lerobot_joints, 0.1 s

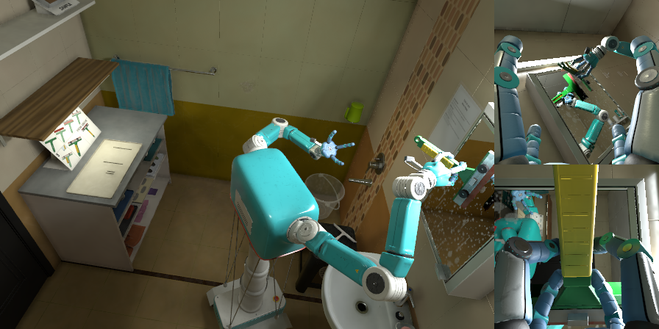R joints 128 101 -68 110 -100 57 -93, 422 -385 901, 99 15 2, 9 -70 71, 38, tips 0 -25 121, 26 0 122, 0 26 122, -26 0 121. L joints 59 53 -57 124 -122 -42 -67, 336 26 665, -11 -70 70, -99 6 -9, 126, tips 0 73 123, 73 0 123, 0 -73 123, -73 0 123. Torso joints 660. Base. Camera -512 -802 1541, 32 66 -68, 92 -37 7
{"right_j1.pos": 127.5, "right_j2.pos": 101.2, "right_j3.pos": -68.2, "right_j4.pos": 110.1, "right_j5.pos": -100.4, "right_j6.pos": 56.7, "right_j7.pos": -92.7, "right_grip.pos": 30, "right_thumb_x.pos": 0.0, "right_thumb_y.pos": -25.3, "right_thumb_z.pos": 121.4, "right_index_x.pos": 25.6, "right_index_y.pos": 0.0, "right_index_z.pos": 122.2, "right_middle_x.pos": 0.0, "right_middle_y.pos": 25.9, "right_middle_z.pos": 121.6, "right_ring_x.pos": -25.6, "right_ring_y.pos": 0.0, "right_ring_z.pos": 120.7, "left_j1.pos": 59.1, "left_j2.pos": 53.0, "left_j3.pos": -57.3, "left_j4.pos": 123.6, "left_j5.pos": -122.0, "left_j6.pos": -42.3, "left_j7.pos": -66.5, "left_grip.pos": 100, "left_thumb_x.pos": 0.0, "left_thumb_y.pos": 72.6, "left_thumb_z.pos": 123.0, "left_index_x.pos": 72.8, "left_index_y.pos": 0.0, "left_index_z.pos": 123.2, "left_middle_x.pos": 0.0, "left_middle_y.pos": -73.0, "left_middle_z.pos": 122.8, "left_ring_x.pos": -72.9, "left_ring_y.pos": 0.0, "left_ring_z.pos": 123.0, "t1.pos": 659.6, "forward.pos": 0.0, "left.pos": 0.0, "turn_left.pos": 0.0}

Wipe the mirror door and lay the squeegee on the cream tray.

{"right_j1.pos": 126.7, "right_j2.pos": 108.2, "right_j3.pos": -66.3, "right_j4.pos": 108.2, "right_j5.pos": -92.0, "right_j6.pos": 56.1, "right_j7.pos": -102.8, "right_grip.pos": 18, "right_thumb_x.pos": 0.0, "right_thumb_y.pos": 2.7, "right_thumb_z.pos": 104.4, "right_index_x.pos": -11.5, "right_index_y.pos": -6.0, "right_index_z.pos": 97.2, "right_middle_x.pos": -3.0, "right_middle_y.pos": -12.1, "right_middle_z.pos": 93.9, "right_ring_x.pos": 14.4, "right_ring_y.pos": -5.0, "right_ring_z.pos": 88.7, "left_j1.pos": 59.1, "left_j2.pos": 53.0, "left_j3.pos": -57.3, "left_j4.pos": 123.7, "left_j5.pos": -122.0, "left_j6.pos": -42.3, "left_j7.pos": -66.6, "left_grip.pos": 100, "left_thumb_x.pos": 0.0, "left_thumb_y.pos": 72.5, "left_thumb_z.pos": 123.0, "left_index_x.pos": 73.1, "left_index_y.pos": 0.0, "left_index_z.pos": 122.8, "left_middle_x.pos": 0.0, "left_middle_y.pos": -72.9, "left_middle_z.pos": 122.9, "left_ring_x.pos": -72.8, "left_ring_y.pos": 0.0, "left_ring_z.pos": 123.0, "t1.pos": 659.7, "forward.pos": 0.0, "left.pos": 0.0, "turn_left.pos": 0.0}
